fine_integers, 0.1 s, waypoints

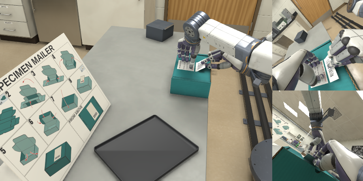R 568 51 873, 90 -13 -42, 42 -6 91, 0, tips 15 39 124, 17 52 126, 7 43 68, -10 41 61, -22 40 55. L 623 39 867, 0 0 -100, -8 100 0, 34, tips 15 -22 124, 21 -71 125, 4 -71 125, -13 -72 122, -28 -74 109. Base. Camera 715 996 1374, 11 -81 -57, -99 -14 0
56763,5064,87277,16097,13877,8852,0,1521,3931,12446,1677,5249,12574,655,4323,6848,-985,4091,6119,-2167,4014,5535,62292,3899,86691,-1267,31347,-33,3368,1521,-2209,12446,2117,-7073,12519,417,-7081,12487,-1272,-7184,12191,-2796,-7406,10927,0,0,0

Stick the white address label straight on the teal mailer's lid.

56862,5077,87576,16054,13955,8889,0,1430,4013,12392,1693,5158,12532,657,4324,6839,-998,4094,6138,-2138,4012,5529,62309,3940,86112,-1397,31378,-38,3386,1528,-2241,12455,2117,-7112,12550,413,-7117,12485,-1275,-7275,12193,-2789,-7393,10926,9,75,0
